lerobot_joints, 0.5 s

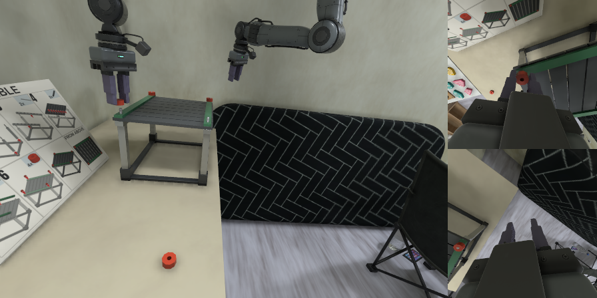R joints -17 4 3 114 9 -86 -10, 374 -313 303, 20 -10 -98, -1 -100 10, 36. L joints 29 59 -73 109 -61 -38 140, 284 292 252, 0 0 -100, 25 -97 0, 27. Torso joints 760. Base. Camera -288 524 381, 57 -71 -40, -74 -66 12
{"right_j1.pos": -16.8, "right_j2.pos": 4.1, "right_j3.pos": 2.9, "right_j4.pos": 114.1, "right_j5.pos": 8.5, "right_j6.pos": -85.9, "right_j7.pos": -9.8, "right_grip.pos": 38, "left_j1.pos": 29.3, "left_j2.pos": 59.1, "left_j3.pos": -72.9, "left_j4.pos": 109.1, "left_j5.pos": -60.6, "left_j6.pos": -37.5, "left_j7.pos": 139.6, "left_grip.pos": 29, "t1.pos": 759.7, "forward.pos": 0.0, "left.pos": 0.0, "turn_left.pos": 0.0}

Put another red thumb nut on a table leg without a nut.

{"right_j1.pos": -16.8, "right_j2.pos": 4.1, "right_j3.pos": 2.9, "right_j4.pos": 114.1, "right_j5.pos": 8.5, "right_j6.pos": -85.9, "right_j7.pos": -9.8, "right_grip.pos": 38, "left_j1.pos": 28.2, "left_j2.pos": 58.8, "left_j3.pos": -73.4, "left_j4.pos": 108.5, "left_j5.pos": -58.7, "left_j6.pos": -38.1, "left_j7.pos": 138.4, "left_grip.pos": 20, "t1.pos": 759.6, "forward.pos": 0.1, "left.pos": 0.0, "turn_left.pos": 0.0}
